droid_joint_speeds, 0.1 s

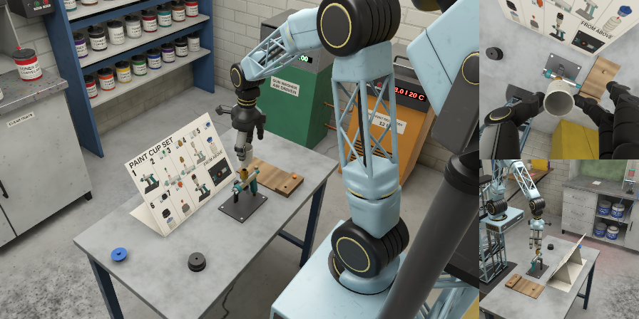R joints 11 14 -9 117 3 48 47, 569 -172 285, 0 0 -100, 37 -93 1, 47, tips 0 -37 176, 30 95 176, 0 34 178, -30 94 176. Torso joints 499. Base. Camera -54 656 1064, 48 -62 -62, -78 -63 2

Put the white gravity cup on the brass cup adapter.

[0.00, 0.04, 0.00, 0.03, 0.01, -0.07, -0.01, 0.79, 0.000, 0.000, 0.000, 0.000, 0.000, 0.000, 0.000, 0.000, 0.000, 0.000, 0.000, 0.000, 0.000, 0.000, 0.000, 0.00]
